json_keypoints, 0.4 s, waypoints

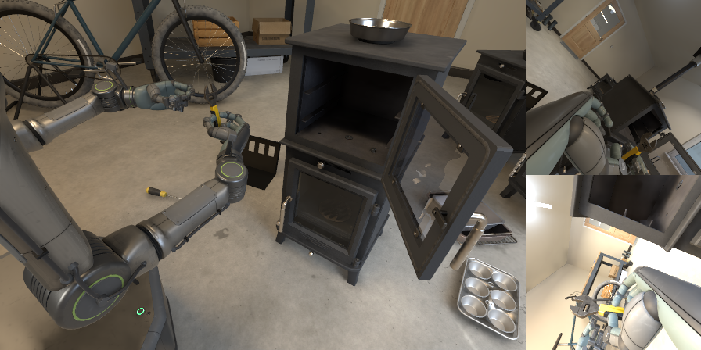R 581 -45 582, 17 96 24, 98 -15 -12, 5, tips 20 39 128, 22 70 130, 7 53 75, -12 51 67, -26 50 60. L 580 72 602, 0 -100 0, -100 0 1, 19, tips 20 -30 128, 20 -82 130, 7 -51 88, -12 -48 78, -26 -47 71. Camera 55 -580 921, 66 46 -59, 59 -81 3
{"right": {"points": [560.7, -160.1, 553.5, 569.0, -43.7, 583.9, 593.2, -47.3, 580.9], "thumb": [19.9, 39.1, 128.1], "index": [21.9, 69.7, 130.3], "middle": [7.5, 53.3, 74.8], "ring": [-11.8, 51.1, 66.6], "little": [-25.9, 49.8, 60.3]}, "left": {"points": [580.3, 192.2, 602.6, 560.8, 72.2, 602.5, 600.0, 72.2, 602.3], "thumb": [20.2, -29.6, 128.1], "index": [20.3, -82.0, 129.5], "middle": [7.5, -51.4, 88.1], "ring": [-11.8, -47.7, 78.5], "little": [-25.7, -46.8, 70.7]}}

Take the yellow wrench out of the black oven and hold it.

{"right": {"points": [577.4, -116.9, 530.8, 571.3, -7.3, 580.3, 591.3, -7.8, 579.8], "thumb": [23.7, 63.0, 114.5], "index": [26.6, 45.9, 114.1], "middle": [7.5, 53.2, 75.1], "ring": [-12.0, 49.7, 67.0], "little": [-25.2, 49.4, 60.9]}, "left": {"points": [580.8, 191.1, 602.6, 560.8, 71.1, 602.3, 600.4, 71.0, 602.1], "thumb": [20.0, -29.6, 128.0], "index": [19.9, -81.8, 129.3], "middle": [7.5, -51.6, 86.9], "ring": [-11.9, -47.5, 77.7], "little": [-25.5, -46.6, 69.9]}}
